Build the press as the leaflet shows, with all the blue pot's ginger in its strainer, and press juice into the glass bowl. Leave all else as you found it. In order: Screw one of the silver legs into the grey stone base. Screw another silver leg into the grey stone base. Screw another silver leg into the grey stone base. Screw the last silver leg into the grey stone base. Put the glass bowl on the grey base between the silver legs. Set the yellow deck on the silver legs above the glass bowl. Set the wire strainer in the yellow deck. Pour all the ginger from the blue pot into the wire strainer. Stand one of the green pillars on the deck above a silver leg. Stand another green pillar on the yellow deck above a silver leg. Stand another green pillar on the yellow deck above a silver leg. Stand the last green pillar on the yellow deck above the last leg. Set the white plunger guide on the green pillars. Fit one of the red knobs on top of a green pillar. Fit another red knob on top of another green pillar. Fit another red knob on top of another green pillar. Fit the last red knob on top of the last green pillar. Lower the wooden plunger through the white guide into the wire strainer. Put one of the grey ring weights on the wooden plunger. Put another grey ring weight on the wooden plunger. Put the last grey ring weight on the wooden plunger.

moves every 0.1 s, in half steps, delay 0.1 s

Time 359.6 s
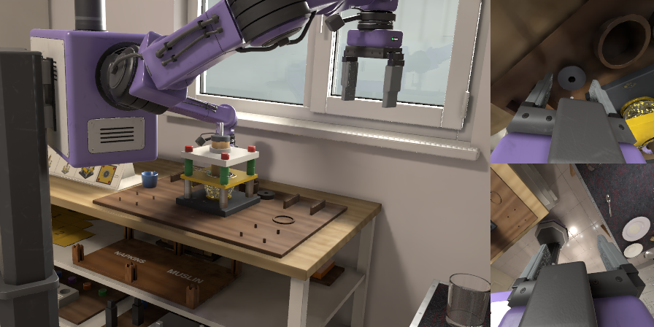C514 R562527484500600500554500416094e510489420 L490621664500600500523500403074e416542634

L500526500
hold
hold
L500500500500500500460
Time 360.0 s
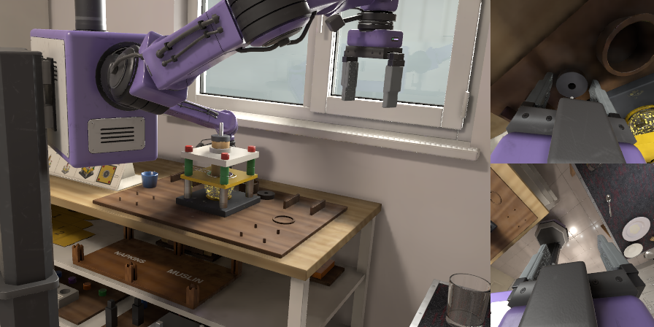C514 R562527484500600500554500416094e510489420 L490625664500600500523500403074e417543633

L500500500500500500460
L500500500500500500460
L500500500500500500490
L500500500500500500490
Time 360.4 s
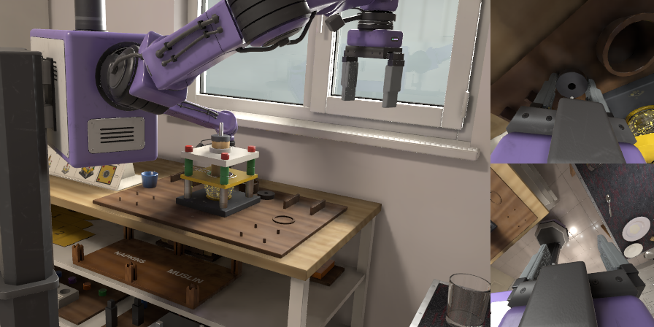C514 R562527484500600500554500416094e510489420 L490625664500600500523500403057e417543633

L500500500500500500490
hold
hold
hold
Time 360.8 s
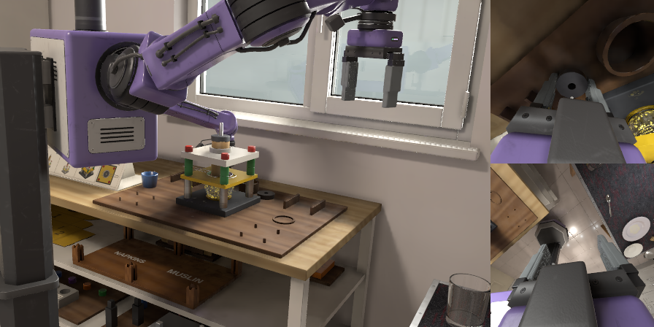C514 R562527484500600500554500416094e510489420 L490625664500600500523500403057e417543633

hold
hold
hold
hold
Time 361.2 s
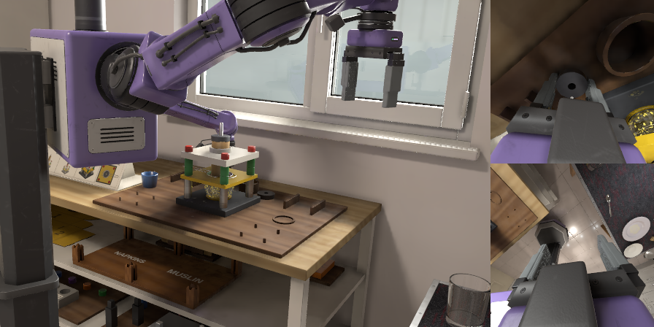C514 R562527484500600500554500416094e510489420 L490625664500600500523500403057e417543633

hold
L500478500
L501454498e485486510
L501416496e474470518
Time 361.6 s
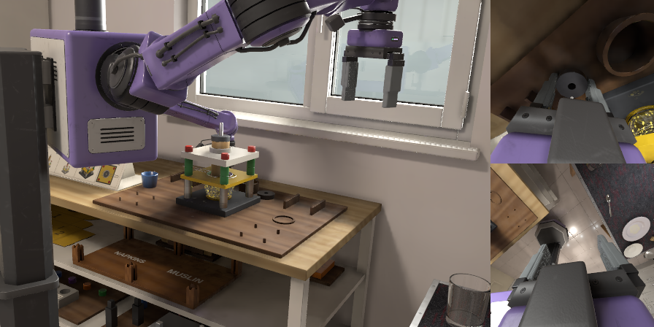C514 R562528484500600500554500416094e510489420 L490624664500600500523500403057e416542634

L501388490e472458521
L502368484500502500500e472448521
L504360478500504500500e474448518
L503358472e479448515
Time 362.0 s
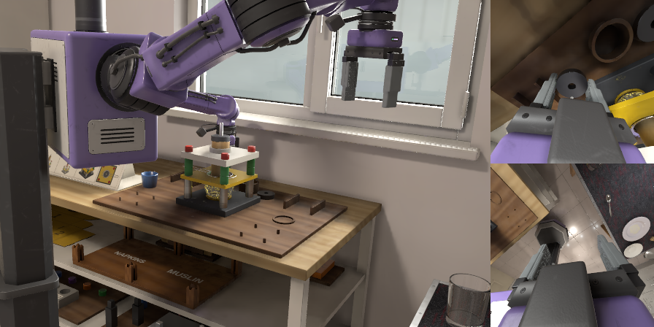C514 R562527484500600500554500416094e510489420 L490606662500600500523500403057e411534637

L503360466500506500500e486450513
L504364453500506500500
L507368442500508500500
L508380423499512502500
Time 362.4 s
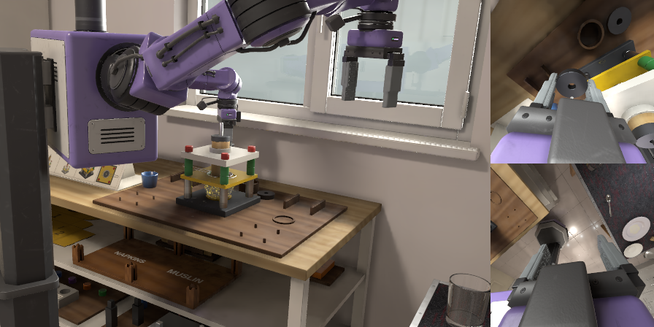C514 R562527484500600500554500416094e510489420 L491584656501600501520501402057e408526639

L510390407498514501500e504458501
L511400395498516501500e511466499
L513406390498516499500
L513416388500516500500
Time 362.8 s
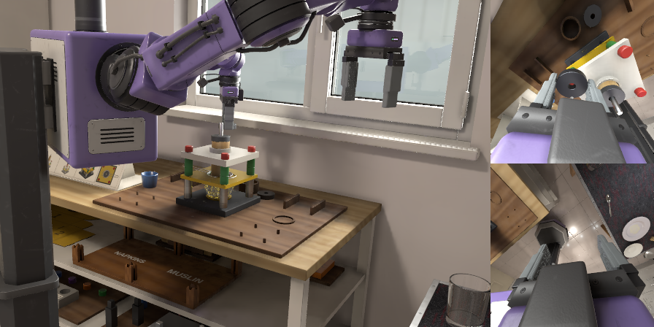C514 R562527484500600500554500416094e510489420 L493566641500600500512500401057e409519639

L511430387500516500500
L510448399499514502500
L507464419498512501500
L505480450
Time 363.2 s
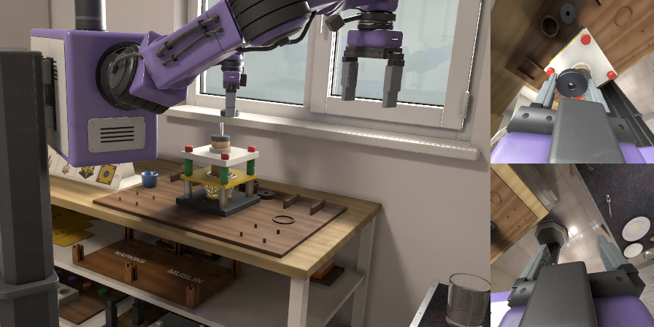C514 R562527484500600500554500416094e510489420 L495555624500600501503501400057e413513638

L502490476498504499500
hold
hold
hold
